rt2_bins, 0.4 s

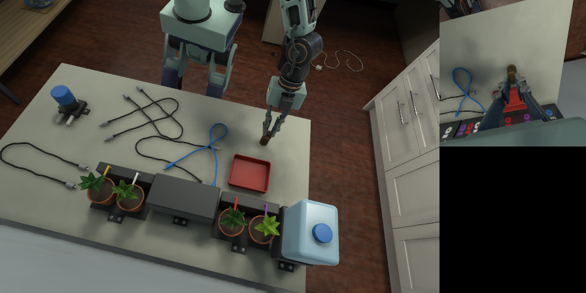R 353 433 88, 21 5 -98, -21 98 0, 15. Base. Camera 790 371 703, -45 -10 -89, -37 93 8

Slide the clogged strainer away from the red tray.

0 77 165 130 128 128 128 236 128 128 128
